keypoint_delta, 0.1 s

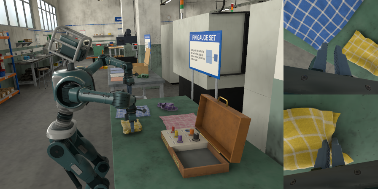R -89 606 1369, 0 100 3, 19 3 -98, 6. L -117 436 1701, 0 100 1, 48 1 -88, 15. Base. Camera 634, -1 26 97, 100 5 0

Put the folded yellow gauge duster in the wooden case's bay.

R499483508501501491499499500 L500500500 B500500500
